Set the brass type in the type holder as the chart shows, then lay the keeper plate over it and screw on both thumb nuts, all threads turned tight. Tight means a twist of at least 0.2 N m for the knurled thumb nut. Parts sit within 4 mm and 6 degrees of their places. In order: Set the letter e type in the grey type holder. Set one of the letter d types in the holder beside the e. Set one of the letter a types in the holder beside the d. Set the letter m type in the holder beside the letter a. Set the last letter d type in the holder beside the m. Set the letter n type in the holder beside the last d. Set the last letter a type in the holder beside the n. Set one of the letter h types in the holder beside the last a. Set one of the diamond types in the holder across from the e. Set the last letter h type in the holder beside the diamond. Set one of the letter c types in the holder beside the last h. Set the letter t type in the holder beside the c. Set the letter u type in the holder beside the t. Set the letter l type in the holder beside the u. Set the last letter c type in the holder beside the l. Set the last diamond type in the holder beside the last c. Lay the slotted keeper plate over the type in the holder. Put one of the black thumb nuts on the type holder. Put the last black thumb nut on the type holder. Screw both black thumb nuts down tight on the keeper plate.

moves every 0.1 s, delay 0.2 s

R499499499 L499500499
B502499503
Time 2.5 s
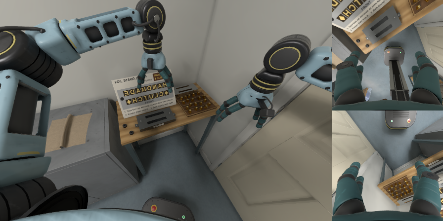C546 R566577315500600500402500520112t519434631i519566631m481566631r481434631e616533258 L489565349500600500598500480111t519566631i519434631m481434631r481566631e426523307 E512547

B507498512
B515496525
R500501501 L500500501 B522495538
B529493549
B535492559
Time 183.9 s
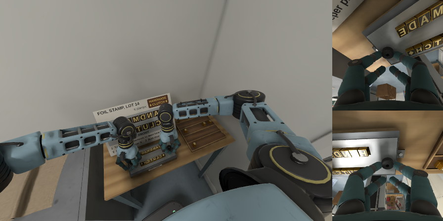C544 R506636317511596473593500537021t519481631i519519631m481511628r481489628e574566325 L458636297496596471599500486021t518519631i519481632m481488629r481512629e410554263 E472545

R505499504500435500500t500495500i500505500m500509501r500491501 L507500501500434500500t500506500i500494500m500491501r500509501
R504499506501426500500t500497500i500503500m500508501r500492501e480495507 L507500503500425500500t500503500i500496500m500492501r500508501e478498483
R503499507501422500500r500494501e483493506 L507500504500422500500i500499500m500494501r500506501
R502499508500421500500e487491505 L505499505500421500500t499500500i500500499m500496500r500504500
R500499508500420499500m500502501e492490504 L504498506500421499500i500501499m500497500
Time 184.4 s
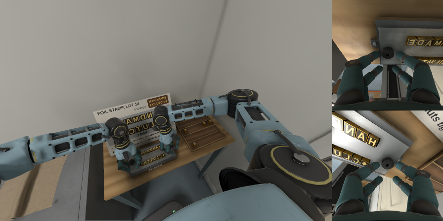C544 R508636319525596485550500586033t519476631i519524631m481521630r481479630e569565327 L460636298514596475587500550034t519525631i519475632m481480630r481520631e404555259 E472545

R498499508500421499500e498491502 L503498507500421499500
R496499507500421499500r500499500e504489501 L501499508500421499500r500501500
R495499506500421500500e511489498 L500499508500420499500
R493499505500421500500e517487497 L498499507500420499500e498485497
R492500503500420500500e522487495 L496499506500420499500e503491502
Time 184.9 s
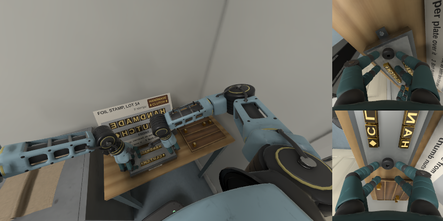C544 R508636323525596515446500584033t519475631i519524631m481524631r481476631e566561329 L462636302528596501496500600033t518525631i519476631m481476631r481524631e397550253 E472545

R492500500501424500500t500505500i500495500m500495500r500504500e524489493 L495499504501424499500t500495500i500504500m500504500r500496500
R492500499501431500500e525490492 L494500503501431499500
R494499498501447500500t500505500i500495500m500495500r500504500 L495499502501447499500t500495500i500504500m500504500r500495500
R496499498500468500500t500503500i500496500m500496500r500504500 L497499501501467499500t500496500i500504500m500504500r500496500
R498499499500485500500t500505498i500492497m500492497r500507498 Lt500497499i500504499m500504499r500496499
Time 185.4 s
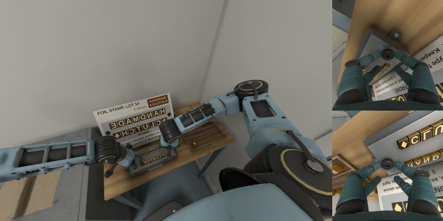C544 R504636325498596529400500495026t519479631i519521631m481521631r481478631e574557327 L460636305513596525411500546027t518521631i519478631m481478631r481522631e397546253 E472545

Rt500512496i500482493m500483493r500516494 Lt500491497i500513496m500513496r500488496
Rt500515494i500477490m500480491r500520492 L500500499t500486494i500521491m500519492r500481492
Rt500513495i500480492m500487494r500513494 Lt500487495i500519493m500515494r500485494
Rt500512496i500482493m500495498r500505498 Lm500508497r500492497
R500499498500503500500t500509497i500486495m500500501r500500501 L501499499500503500500t500490497i500514495m500501500r500499500
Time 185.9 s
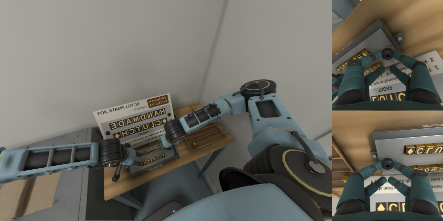C544 R503636325490596527406500467020t519482631i519518631m481506626r481493626e578556325 L459636305506596529402500519020t518518631i519482630m481491627r481509627e398548254 E472545

R502499499500516500500t500508498i500488496m500501501r500498501 L502499498500516500500i500513496m500500501r500500501
R504499499500533500500t500507498i500489497m500502501r500498501 L504499498500533500500t500492498i500512497m500499501r500501501
R506499499500552500500t500506498i500491497m500503501r500497501e477506508 L505500496500551500500t500493498i500510497m500498501r500502501
R507499498500565500500t500505499i500492498m500504502r500496502 L506500495500564500500t500494498i500508497m500496501r500503501
R508499496500572500500i500493498m500504502 L506500493500571500500t500495499i500506499m500495502r500505502
